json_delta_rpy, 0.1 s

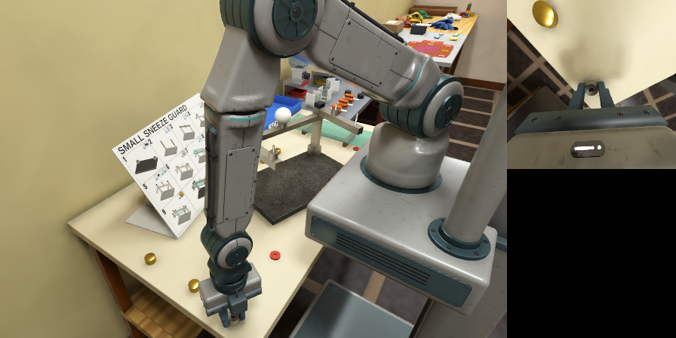R 230 383 17, 1 0 -100, -46 -89 -1, 26. Base. Camera -33 638 630, 51 -65 -56, -80 -61 -2

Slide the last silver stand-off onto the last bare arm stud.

{"arm": {"grip": 0.00}}
